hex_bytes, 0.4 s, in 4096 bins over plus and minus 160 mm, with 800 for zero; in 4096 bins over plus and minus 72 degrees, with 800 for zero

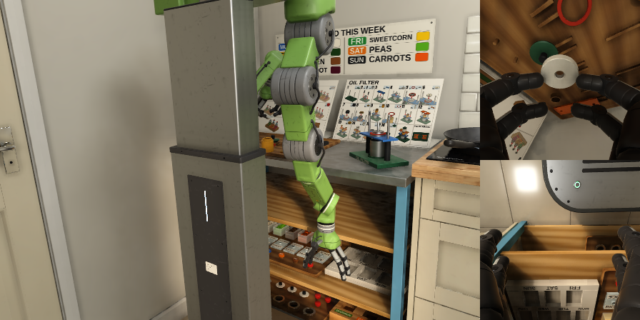R 264 733 1222, 0 100 0, -78 0 63, 126, tips 18 -74 147, 18 74 147, -18 74 147, -18 -74 147. L 112 251 1726, -11 94 33, -95 0 -31, 31, tips 18 23 130, 18 -24 130, -18 -21 130, -18 21 129. Base. Camera 1247, -1 25 97, 100 6 0

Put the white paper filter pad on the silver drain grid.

800800800800800800000800800800800800800800800800800800800B9E50C5B8803805810DE4800800800800800800800800800800800800800800800
